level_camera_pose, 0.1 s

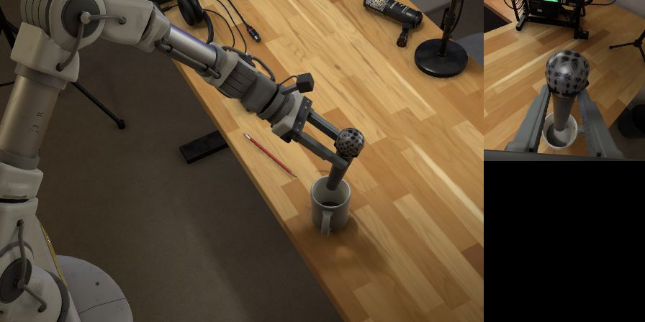R 115 942 728, 76 61 -25, -32 1 -95, 36. Camera 1167, -6 79 61, 100 7 0
R529735432576561475468501405036

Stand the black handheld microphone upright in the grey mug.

R529743432575561474468500405027
